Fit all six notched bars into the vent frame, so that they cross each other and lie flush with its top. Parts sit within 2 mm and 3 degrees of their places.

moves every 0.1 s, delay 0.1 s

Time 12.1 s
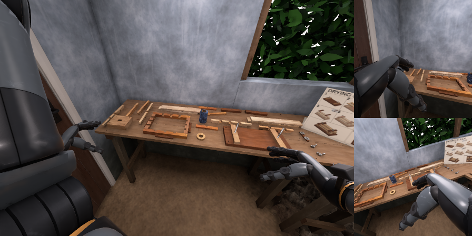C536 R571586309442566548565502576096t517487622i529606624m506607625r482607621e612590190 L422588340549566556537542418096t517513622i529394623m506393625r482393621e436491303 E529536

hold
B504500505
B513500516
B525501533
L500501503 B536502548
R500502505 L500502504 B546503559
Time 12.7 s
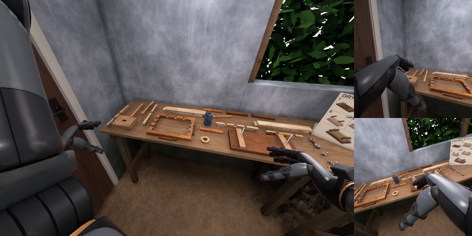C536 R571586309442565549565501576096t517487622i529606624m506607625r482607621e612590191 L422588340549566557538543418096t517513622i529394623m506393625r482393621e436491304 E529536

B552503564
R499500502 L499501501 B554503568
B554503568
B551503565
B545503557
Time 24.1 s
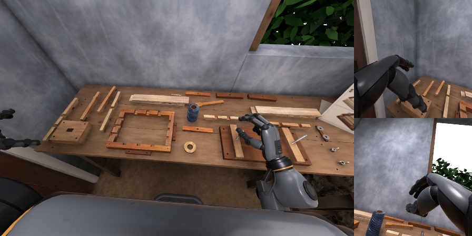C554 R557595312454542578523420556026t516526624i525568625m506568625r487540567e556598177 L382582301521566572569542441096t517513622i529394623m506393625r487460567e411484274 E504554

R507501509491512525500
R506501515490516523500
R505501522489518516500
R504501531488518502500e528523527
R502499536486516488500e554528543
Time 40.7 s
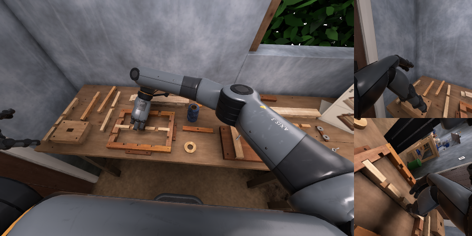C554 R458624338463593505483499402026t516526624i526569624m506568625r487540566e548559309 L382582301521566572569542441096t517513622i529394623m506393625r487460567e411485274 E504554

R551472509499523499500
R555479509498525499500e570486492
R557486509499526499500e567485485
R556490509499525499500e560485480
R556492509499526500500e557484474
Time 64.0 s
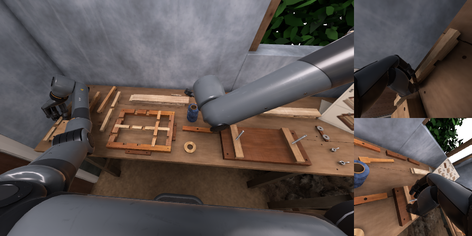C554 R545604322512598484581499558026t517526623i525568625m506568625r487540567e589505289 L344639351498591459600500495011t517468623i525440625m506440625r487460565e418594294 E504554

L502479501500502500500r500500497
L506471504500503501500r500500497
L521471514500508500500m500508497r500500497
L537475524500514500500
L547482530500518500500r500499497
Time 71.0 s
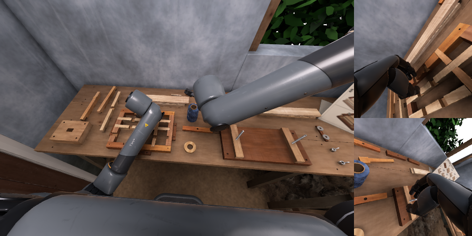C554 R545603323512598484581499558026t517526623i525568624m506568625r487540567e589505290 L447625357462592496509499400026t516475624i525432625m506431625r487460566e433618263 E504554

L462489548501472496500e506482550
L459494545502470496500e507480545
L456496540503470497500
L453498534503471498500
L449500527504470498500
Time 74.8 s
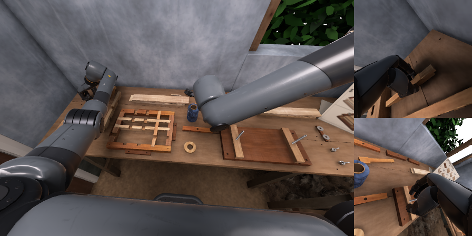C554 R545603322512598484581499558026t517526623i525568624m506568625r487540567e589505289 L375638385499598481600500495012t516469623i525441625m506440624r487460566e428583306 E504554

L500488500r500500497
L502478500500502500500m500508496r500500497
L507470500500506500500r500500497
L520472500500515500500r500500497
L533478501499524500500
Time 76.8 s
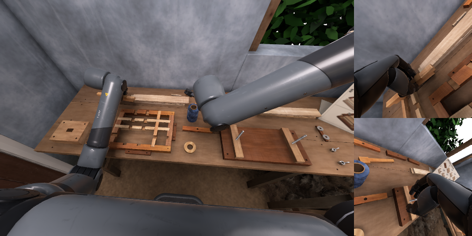C554 R545604322512598484581500558026t517526623i525568624m506568625r487540567e589505289 L428620372481598506472501404011t516468623i525441625m506440624r487458557e422613269 E504554

L514501475499529499500
L512501473499529500500
L510501471499529500500
L509501469499529499500
L508502467499529499500
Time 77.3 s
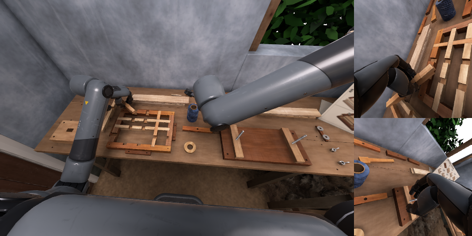C554 R545604322512598484581500558026t517526623i525568625m506568625r487540567e589505289 L435620357487598515426500433011t516468623i525441625m506440624r487458557e415613259 E504554

L506502467499529499500
L505503466499529500500
L504504464499530500500
L503506464498529500500
L502508468498525500500
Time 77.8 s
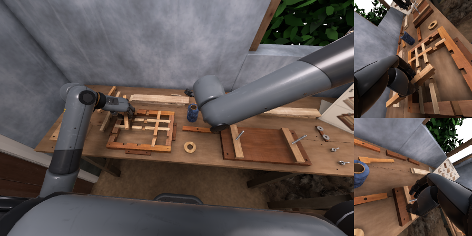C554 R545604322512598484581499558026t517526623i525568624m506568625r487540567e589505289 L439622338496598520402500482011t516468623i525441625m506440624r487458557e407611249 E504554

L501509475498520499500e497499490
L501511483499514499500e500501492
L501512491499507500500
L500508496
L499504499499501500500
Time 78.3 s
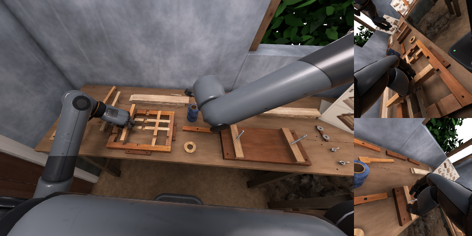C554 R545603322512598484581499558026t517526623i525568624m506568625r487540567e589505289 L440627330501598519400500505011t516468623i525441625m506440624r487458557e407611245 E504554

hold
hold
L500500500
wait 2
L501504499
L501509499
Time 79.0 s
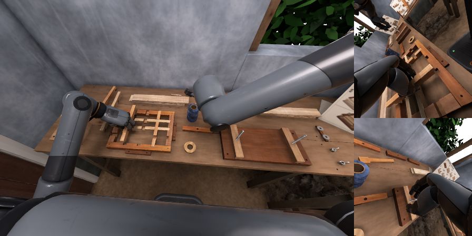C554 R545603322512598484581499558026t517526623i525568624m506568625r487540567e589505289 L439628330501598519400500505011t516468623i525441625m506440624r487458557e407611245 E504554

L501510499
L500509500
L500508500
L500507500
L500505499
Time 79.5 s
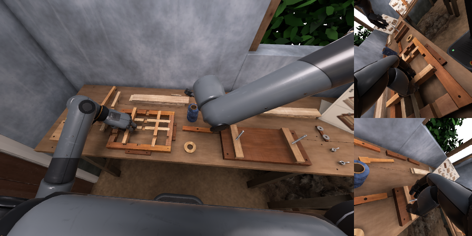C554 R545603322512598484581499558026t517526623i525568625m506568625r487540567e589505289 L440633330501598519400500505011t516468623i525441625m506440624r487458557e407612243 E504554

L500503498
L501503499
L501503501
L500503501501501500500
L499503501
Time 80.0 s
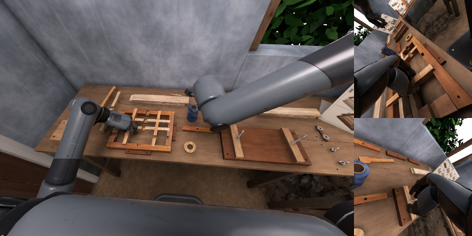C554 R545603322512598484581499558026t517526623i525568624m506568625r487540567e589505289 L440635330501598519400500506011t516468623i525441625m506440624r487458557e407612242 E504554

L499502500
L499502499
L499502498
L500503499
L500503500
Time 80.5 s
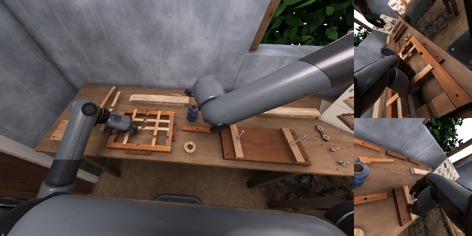C554 R545603322512598484581499558026t517526623i525568625m506568625r487540567e589505289 L439636330501598520400500506011t516468623i525441625m506440624r487458557e407612242 E504554

L500503500
L501502500
hold
hold
Lt503487496i499507497m500505498r500499499
Lt501495499i500502499m500502499r500499500
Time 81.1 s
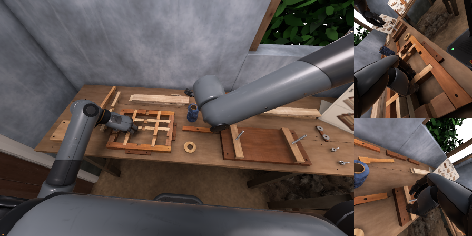C554 R545603322512598484581499558026t517526623i525568625m506568625r487540567e589505289 L440637330501598520400500506011t516468623i525441625m506440624r487458557e407612242 E504554

Lt500501500i500499500m500499500r500501500
L500500500500499500500i500499500m500499500r500501501
Lt500501500i500498500m500498500
Lt500502500i500498500m500498500
Lt500505500i501493500m500494500r500500501
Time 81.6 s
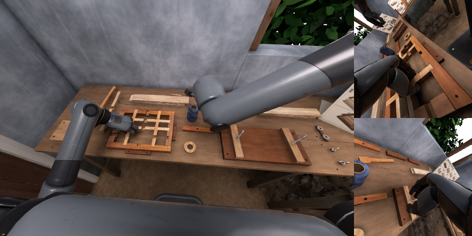C554 R545603322512598484581499558026t517526623i525568624m506568625r487540567e589505289 L440637330501598520400500505015t516470623i525439625m506438624r487458557e408612241 E504554

L500498500t500505500r500501505
L500489500t500502500r500501505
L500479503r500501506
L499471513502500500500t501500500r500500504
L498468526505500499500r500500503e499497529
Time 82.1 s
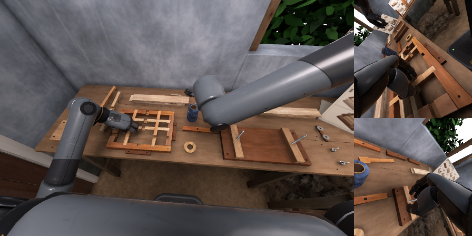C554 R545603322512598484581499558026t517526623i525568625m506568625r487540567e589505289 L440631331501598520400500505025t516474623i525432625m506432624r487460564e406611246 E504554

L495475542508500499500r500500502e501496535
L489485553511499499500e501494536
L477494552513499500500e499493527
L464499545514499500500
L451502531515498500500
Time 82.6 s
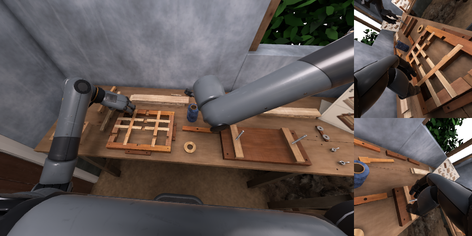C554 R545604322512598484581499558026t517526623i525568624m506568625r487540567e589505289 L432622355502593537400501505026t517474623i525432625m506432624r487460567e406608262 E504554

L443505517514498500500
L448510506511499500500
L460514502508499500500
L476515501505499501500
L489514500
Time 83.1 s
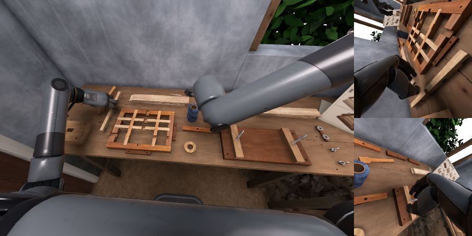C554 R545603322512598484581499558026t517526623i525568624m506568625r487540567e589505289 L408626363502583555400501503026t517474623i525432625m506432624r487460567e402606259 E504554

L496510500
L500505500
hold
hold
hold
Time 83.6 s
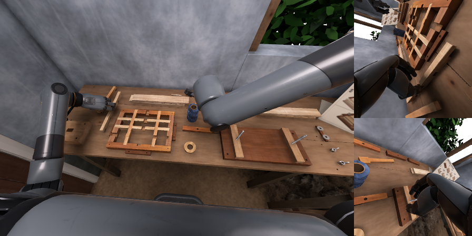C554 R545604322512598484581499558026t517526623i525568624m506568625r487540567e589505289 L406629363501583556400500502026t517474623i525432625m506432624r487460567e402606258 E504554

L501507497500501500500
L501515495
L500519497501501500500
L500518499
L500513500
L500506500
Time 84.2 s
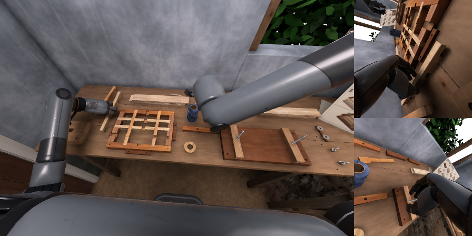C554 R545604322512598484581499558026t517526623i525568625m506568625r487540567e589505289 L406637362502583556400500504026t517474623i525432625m506432624r487460567e404608256 E504554

hold
hold
L500501500t500496500i500505500m500504500
L500502500
Lt500496500i500505500m500505500
Lt500497500i500505500m500505500
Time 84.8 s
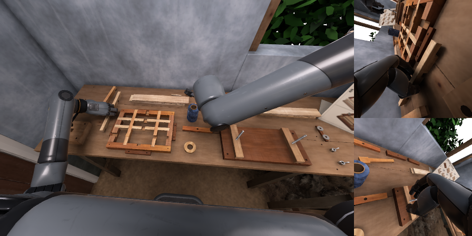C554 R545604322512598484581499558026t517526623i525568625m506568625r487540567e589505289 L406639362502582557400500504019t517471623i525436625m506436624r487460567e404608256 E504554

Lt500497500i500505500m500505500
Lt500496500i499505500m500505500
L500500500500499500500t499500500i500502500m500501500
Lt500493498i500503498m500503498r500500499
L499496500t502486496i500506498m500506497r500500497e502501503
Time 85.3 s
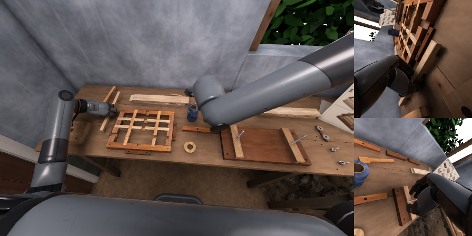C554 R545604322512598484581499558026t517526623i525568624m506568625r487540567e589505289 L406639362502582557400500503014t517470624i525440625m506440625r487460567e404608256 E504554

L500490500500501500500t502481494i499508497m500508496
L501479500500502500500t502485495m500507497r500500497
L502470498500503500500t501488497i499507498r500500497
L509468490500511500500r500500497
L517472482499521500500r500500497
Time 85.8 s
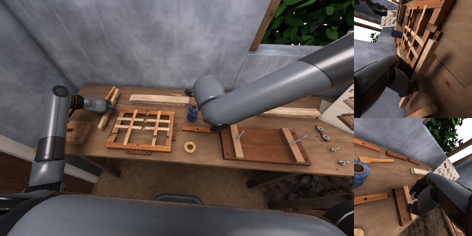C554 R545604322512598484581499558026t517526623i525568624m506568625r487540567e589505289 L407629361504582556400500507011t517468623i525440625m506440624r487460562e402606257 E504554

L522480479499526500500t502486495i499508497r500500497
L523490479500527499500t502484495i499509497m500508497e489491504
L524496478500527499500t502482494r500499498e483485501
L523498478499527500500e479480500
L523499478499528500500r500499499e478477503
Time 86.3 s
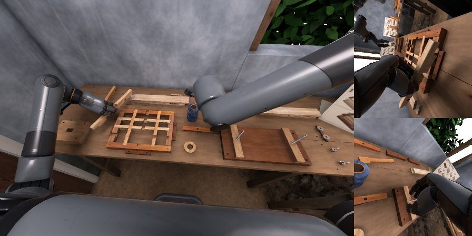C554 R545603322512598484581499558026t517526623i525568624m506568625r487540567e589505289 L420621349529583548415500553011t517468623i525441625m506440625r487459558e394599258 E504554

L523500478500527499500i499510496m500509496r500499499e481477506
L524500478500527499500e483476508
L524500479499527500500e486476512
L524500479499527500500e489477515
L525501479500528500500e492478517
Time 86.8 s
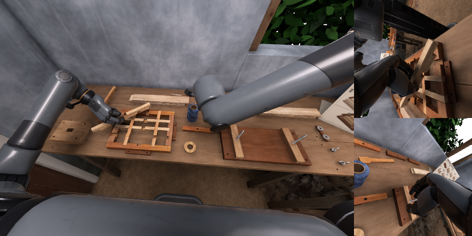C554 R545603322512598484581499558026t517526623i525568624m506568625r487540567e589505289 L434621337549583527452500588011t517468623i525441624m506441625r487458557e385586263 E504554

L525503479500527500500e495480518
L524504480500526500500e498482519
L520507482500523500500e501487518
L517510486499518500500e503493515
L511512491499511500500e503496511
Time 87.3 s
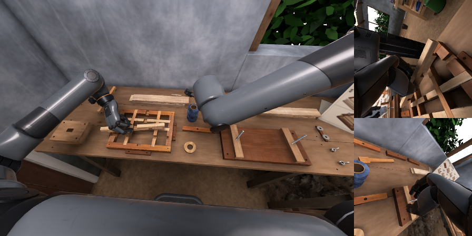C554 R545604322512598484581499558026t517526623i525568624m506568625r487540567e589505289 L446624325555583502497500600011t517468623i525441624m506441625r487458557e385579273 E504554

L505512496500506500500t502485496i499508498m500507497r500499500e501497506
L501509498t501488496i499507498m500506497e499496503
L500504499e498495501
L500501500e499496501
hold
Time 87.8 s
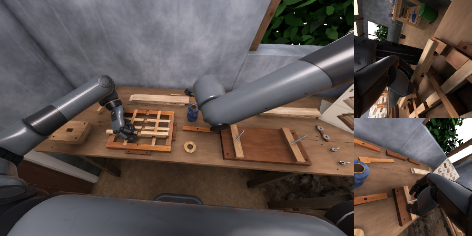C554 R545603322512598484581499558026t517526623i525568624m506568625r487540567e589505289 L449628323555583497505501600011t517468623i525441625m506441625r486457557e385577274 E504554

hold
hold
L500503501502503498500
L500506502503505497500
L500507501502503498500
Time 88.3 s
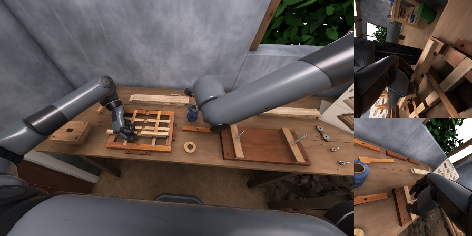C554 R545603322512598484581499558026t517526623i525568624m506568625r487540567e589505289 L449630324557582496509498600011t517468623i525441625m506441624r486457557e385577275 E504554

L500506500501501499500
L500506500
L500507500
L500508500
L500507500
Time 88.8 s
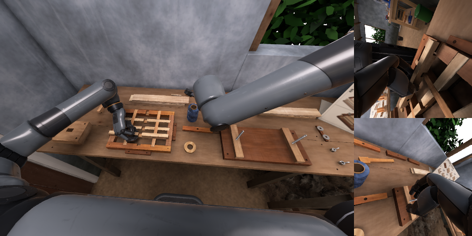C554 R545603322512598484581499558026t517526623i525568624m506568625r487540567e589505289 L449634324558581497510497599011t517468623i525441625m506441624r486457557e386579275 E504554

L501505500
L501504500
L500503500
L499502501
L498503501t502486496i499508497m500507497
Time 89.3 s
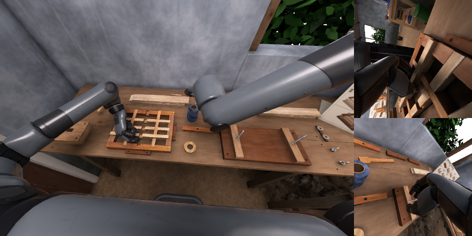C554 R545603322512598484581499558026t517526623i525568624m506568625r487540567e589505289 L449636324558581497510497599011t517468623i525441625m506440624r486457557e386580275 E504554

L499503500t502488497i499507498m500506498
L500503499
L500502498t502486496i499508497m500507497
L501502499t501488497i499507498m500506497
L502502500
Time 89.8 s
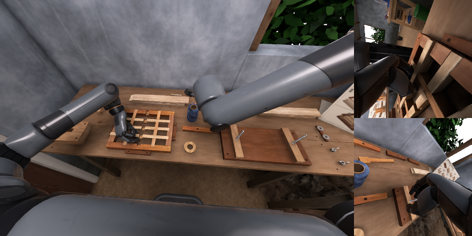C554 R545603322512598484581499558026t517526623i525568625m506568625r487540567e589505289 L449637324558581497510497599011t517469623i525441625m506441625r486457557e386580274 E504554

L501503501
L500503501t501487496
L500502500
Li499507497
Lt502485495i499508497m500507497
Lt502483495i499509497m500508497
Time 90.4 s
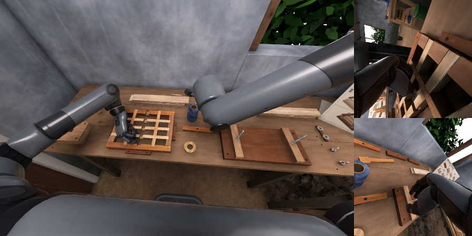C554 R545603322512598484581499558026t517526623i525568624m506568625r487540567e589505289 L449638324558581497510497599011t517468623i525441625m506441624r486457557e387581275 E504554

Lt501486496i499507497m500506497
Lt500496499i500502499m500502499
Lt500501500i500499500m500499500
Lt500501500i500499500m500499500
Lt500502500i500498500m500498500
Lt500502500i500497500m500497500
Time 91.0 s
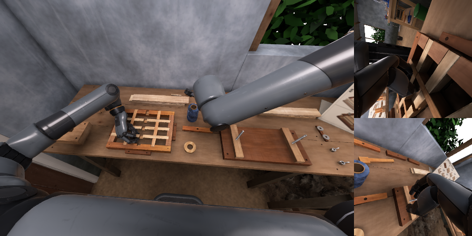C554 R545603322512598484581499558026t517526623i525568624m506568625r487540567e589505289 L449638324558581497510497599015t517471624i525439624m506439625r486457557e387581275 E504554

Lt500506500i501492500m500493500r500501501
Lt500504500i501490500r500501505
L500499499t500502500i501491501m500494501r500501505
L499491499i501493501m500494501r500501505
L498480500500499500500m500494501r500501505
L494470506500495500500i500498500m500497500r500501504
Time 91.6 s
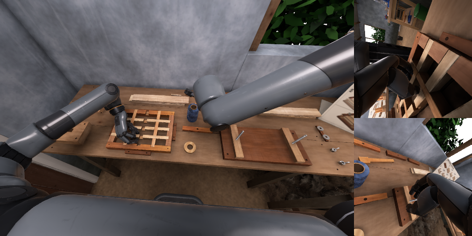C554 R545603322512598484581499558026t517526623i525568624m506568625r487540567e589505289 L449636324558581497509497600028t517475624i526429625m506432625r487459563e386579274 E504554

L487466515500490500500i500503500m500501500r500501503
L477471527500482500500
L469480537500475500500i500503500
L465489541499472500500e496490500
L465494541499471500500e498492502
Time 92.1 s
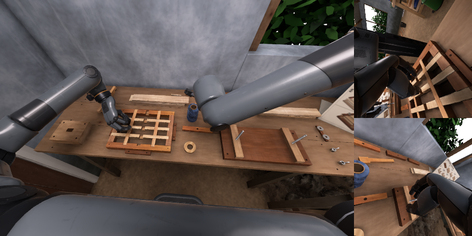C554 R545603322512598484581499558026t517526623i525568624m506568625r487540567e589505289 L437622338556582515478497598027t517475624i525431625m506432625r487460567e383572274 E504554

L466497541500471500500e499495502
L466499542500471500500e501498504
L466500542500471501500
L466501542500471501500
L466501542500471500500
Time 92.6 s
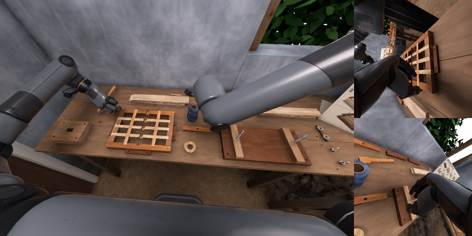C554 R545603322512598484581499558026t517526623i525568624m506568625r487540567e589505289 L418621362540583539431499572027t517475624i525432625m506432625r487460567e384571277 E504554

L467501542500471500500
L467501543500471501500
L468504542500472501500
L472507537500475500500
L479510529501480500500
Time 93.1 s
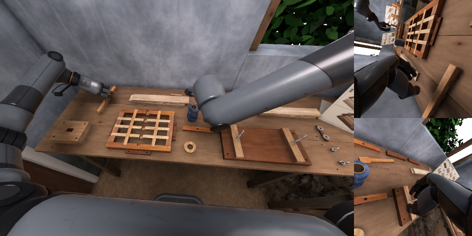C554 R545603322512598484581499558026t517526623i525568624m506568625r487540567e589505289 L401621383518583552405500532027t517475624i525432625m506432625r487460567e388571284 E504554

L487512519501487501500
L494512509501494501500
L498509503500498501500
L499505501
hold
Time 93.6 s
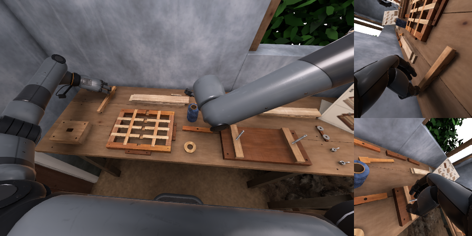C554 R545603322512598484581499558026t517526623i525568625m506568625r487540567e589505289 L394627392507583555401500511027t517475624i525432625m506432625r487460567e393572290 E504554

hold
hold
hold
L502504500501501500500
L504509501501502500500
L504514501
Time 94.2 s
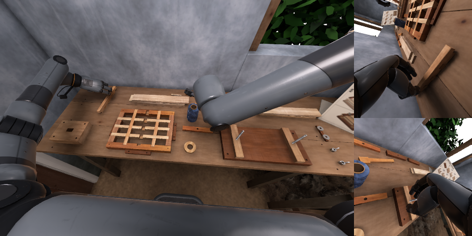C554 R545603322512598484581499558026t517526623i525568624m506568625r487540567e589505289 L395630393507583556401500513027t517475624i525432625m506432625r487460567e394573291 E504554

L502516501
L501517500
L500514500
L500510500
L500504500
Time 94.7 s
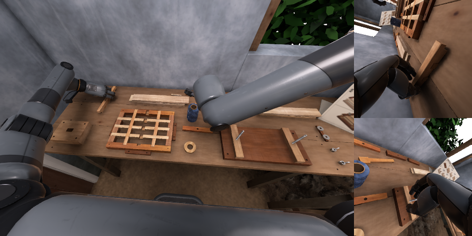C554 R545603322512598484581499558026t517526623i525568624m506568625r487540567e589505289 L395637393508583556401500513027t517475624i525432625m506432625r487460567e398575293 E504554

L500501500
hold
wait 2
Lt500495500i500505500m500505500e499497500
L500500499
Li499506500m500506500
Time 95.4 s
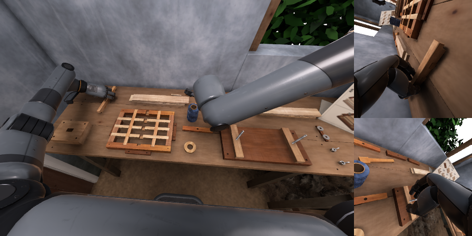C554 R545603322512598484581499558026t517526623i525568624m506568625r487540567e589505289 L395638393507583556401500513022t517472624i525434625m506434625r487460567e398575293 E504554

Lt500496500i499506500m500506500
Lt500496500i499506500m500506500
L500500500t500501500i499506500m500501500
Lt500496499i500502499m500502499
L500499500t501488496i500504497m500505497r500500498
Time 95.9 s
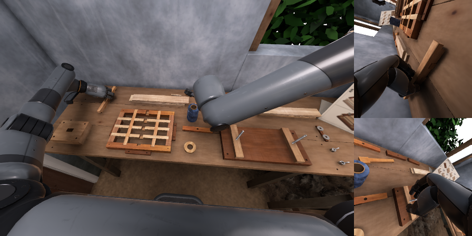C554 R545603322512598484581499558026t517526623i525568624m506568625r487540567e589505289 L395638393507583556401500513014t517471624i525441626m506440625r487460567e397575293 E504554

L500495500t502481494i499507497m500508496r500500497
L500489500t502481494i499509497m500509496r500500497
L502478499r500500497
L508469499r500500497
L524469497r500500497
